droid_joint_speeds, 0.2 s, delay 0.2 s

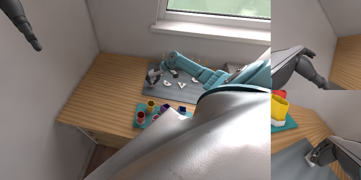R joints 9 48 -6 67 87 -64 -75, 399 -462 42, 0 0 -100, 66 75 0, 6, tips 16 37 124, 21 57 125, 3 59 125. L joints 104 5 -69 88 64 -105 74, 473 -28 499, 0 0 -100, -100 0 0, 96, tips 15 12 123, 21 -106 124, 4 -106 125. Torso joints 472. Base. Head -40 54. Camera 82 -47 659, 45 -38 -81, -64 -77 0

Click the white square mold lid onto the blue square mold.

[-1.22, 0.34, 0.76, 1.01, 0.23, 0.19, 0.35, 1.00, 0.000, 0.010, -0.006, 0.004, -0.005, -0.005, 0.000, -0.004, -0.005, 0.00, 0.00, 0.00, -0.01, 0.00, 0.01, -0.01, 0.00, 0.000, 0.000, 0.000, 0.000, 0.000, 0.000, 0.000, 0.000, 0.000, 0.000, 0.000, 0.000, 0.00, 0.00, 0.00]
